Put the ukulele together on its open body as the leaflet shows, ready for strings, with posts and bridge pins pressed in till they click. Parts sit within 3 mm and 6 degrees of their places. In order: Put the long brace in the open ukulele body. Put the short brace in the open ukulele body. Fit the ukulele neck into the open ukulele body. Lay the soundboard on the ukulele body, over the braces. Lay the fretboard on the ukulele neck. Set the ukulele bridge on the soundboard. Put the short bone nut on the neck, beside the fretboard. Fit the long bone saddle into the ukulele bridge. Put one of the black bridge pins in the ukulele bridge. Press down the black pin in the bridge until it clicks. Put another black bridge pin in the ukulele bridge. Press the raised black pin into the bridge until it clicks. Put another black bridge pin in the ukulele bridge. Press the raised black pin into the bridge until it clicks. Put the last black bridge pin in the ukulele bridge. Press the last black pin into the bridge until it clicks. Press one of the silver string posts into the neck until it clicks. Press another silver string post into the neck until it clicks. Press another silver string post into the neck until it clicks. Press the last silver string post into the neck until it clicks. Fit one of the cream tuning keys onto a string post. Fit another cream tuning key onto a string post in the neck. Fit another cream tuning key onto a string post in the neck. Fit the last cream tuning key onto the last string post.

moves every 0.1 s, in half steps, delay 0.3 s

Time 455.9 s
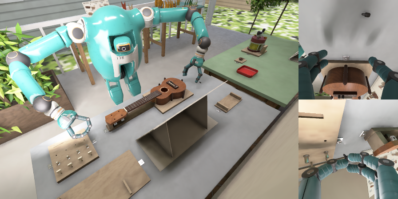C542 R420645352575563478548471583000t500491630i512508631m488504629e332585420 L568645463476595481557499418090t500554645i512447647m488447647e574566544

R500504500
hold
hold
R502504500
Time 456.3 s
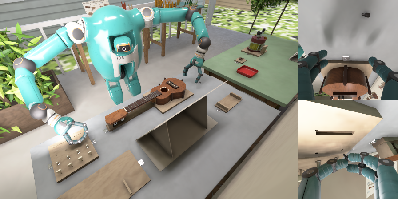C542 R417651350577560478544475586000t500491630i512508631m488504629e333592422 L568646463475595482557499418090t500554645i512447647m488447647e574566544

R502510500498500500500
R502510500
R500508500
R500506500500498500500
R500506500
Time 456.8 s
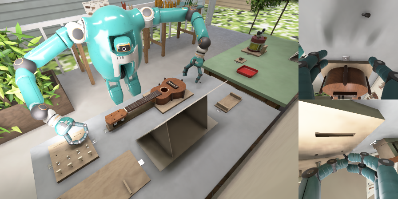C542 R417653350577560477544476586000t500491630i512508631m488504629e333593422 L568646463475595482557499418090t500554645i512447647m488447647e574566544

hold
hold
hold
R498502500
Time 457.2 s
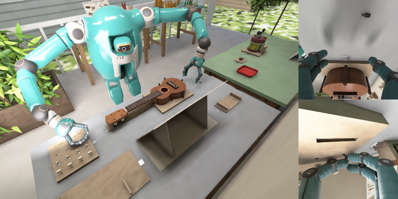C542 R417654350577560478544476587000t500491630i512508631m488504629e334594422 L568646463475595482557499418090t500554645i512447647m488447647e574566544

hold
R498504500
R496504500500502500500
R494504499
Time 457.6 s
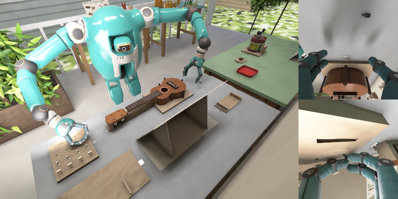C542 R417654350577560478544476587000t500492630i512508631m488504629e334594422 L568646463475595482557499418090t500554645i512447647m488447647e575566544

R494502499
R494502499
R494502499
R494502499
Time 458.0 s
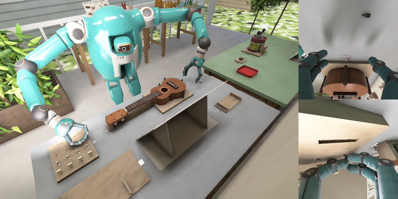C542 R416654350577560477544476586000t500492630i512508631m488504629e334594423 L568646463475595482557499418090t500554645i512447647m488447647e575566544

R494502497
R494504497
R494506499
R494506499
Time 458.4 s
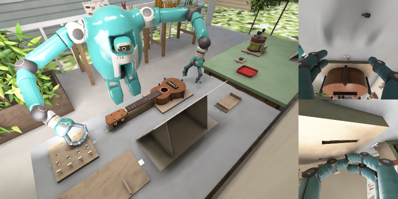C542 R416654350577560477544476586000t500492630i512508631m488504629e333594423 L568646463475595482557499418090t500554645i512447647m488447647e575566544

hold
hold
R494506499t500502499i500493496
R492506499
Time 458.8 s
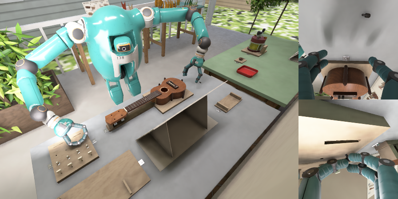C542 R415654349577560477544476586000t500492630i512509632m488504629e334594423 L568646463475595482557499418090t500554645i512447647m488447647e574566544

hold
R492506499
R490506499
hold
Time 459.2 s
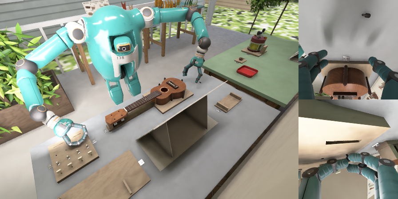C542 R415654349577560477544476586000t500492630i512509632m488504629e333594423 L568646463475595482557499418090t500554645i512447647m488447647e575566544

hold
hold
hold
R492506501
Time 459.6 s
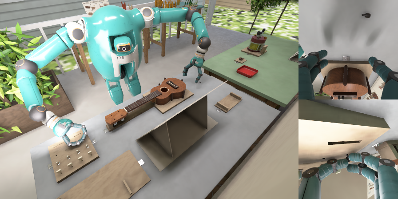C542 R415654349577560477544476586000t500492630i512509632m488504629e333595423 L568646463475595482557499418090t500554645i512447647m488447647e575566544

hold
R492506501
Rt500501499i500494497
Ri500498499
Rt500499500i500501500m500501500
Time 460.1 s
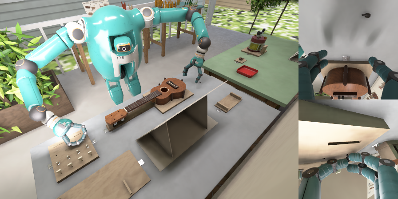C542 R414654349577560477544476586000t500492630i512509632m488504629e333594423 L568646463475595482557499418090t500554645i512447647m488447647e575566544

Rt500498500i500502500m500503500
R494506501t500496500i500503500m500504500
Rt500495500i500504500m500505500
Rt500495500i500505499m500507501
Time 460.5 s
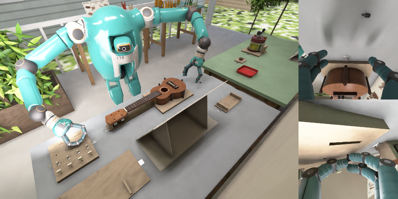C542 R414654349577560477544476586000t500491630i512510632m488504629e333594424 L568646463475595482557499418090t500554645i512447647m488447647e575566544

Ri500505499m500506501
Ri500504499m500505501
hold
Rt500499499i500499500
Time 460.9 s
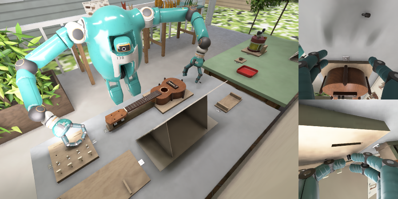C542 R413654349577560477544476586010t500486630i512514631m488511630e333594424 L568646463475595482557499418090t500554645i512447647m488447647e574566544

Ri500498500
hold
Ri500498500
hold
R500498500t500499501
R500488500502500500500
R500476500504502502500t500500501
R502480500511508507500
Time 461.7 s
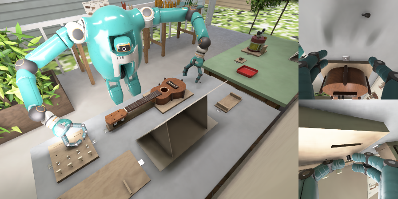C542 R413654349577560477544476586013t500485629i512515630m488514630e333594424 L568646463475595482557499418090t500554645i512447647m488447647e574566544

R504490500520514516500e505442473
R504496500529524525500
R502498498534532530500
R502500498534538534500
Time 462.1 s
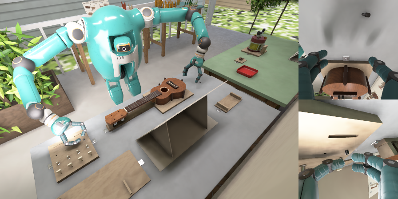C542 R413651349574563478547474584013t500484630i512514630m488514630e332590422 L568646463475595482557499418090t500554645i512447647m488447647e574566544

R502500498532542537500
R502500498531544539500
R502500498529546539500
R502500498522548538500
